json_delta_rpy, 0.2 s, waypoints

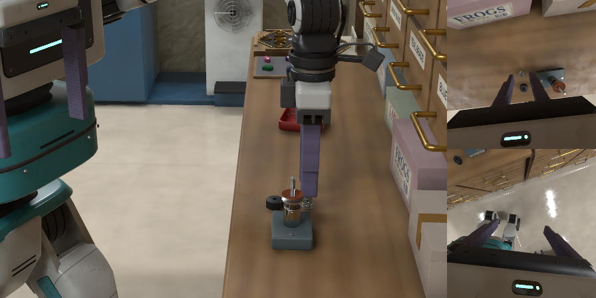R 309 -208 1063, 0 0 -100, 0 -100 0, 128. L 533 106 905, 0 0 -100, 44 -90 0, 42. Camera 923 -834 1400, -45 80 -40, 87 49 -1

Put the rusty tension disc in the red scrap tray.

{"right": {"position": {"x": -0.1, "y": 0.0, "z": 0.0}}, "left": {"position": {"x": 0.3, "y": -2.6, "z": 47.3}, "rotation": {"roll": -2.0, "pitch": -1.0, "yaw": 0.0}}}
